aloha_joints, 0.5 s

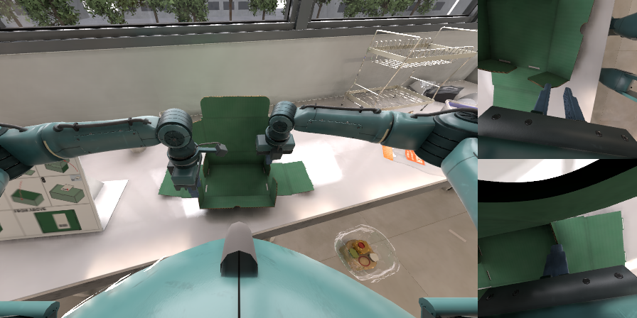R joints 86 32 -96 98 74 -77 65, 506 -108 910, 22 1 -98, 6 -100 0, 0. L joints 83 41 -88 120 85 -91 -9, 369 125 934, -1 0 -100, -100 -2 1, 26. Torso joints 396. Base. Head 0 46. Camera 108 0 1325, 70 0 -72, 0 -100 0
[1.451, 0.708, -1.539, 2.096, 1.475, -1.581, -0.162, 0.23, 1.505, 0.552, -1.669, 1.703, 1.295, -1.352, 1.136, 0.00, 0.396, 0.000, 0.000, 0.000, 0.001, 0.800]

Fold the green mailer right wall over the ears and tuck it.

[1.435, 0.667, -1.542, 1.932, 1.462, -1.563, -0.282, 0.24, 1.495, 0.546, -1.674, 1.684, 1.293, -1.344, 1.126, 0.00, 0.395, 0.000, 0.000, 0.000, 0.001, 0.800]
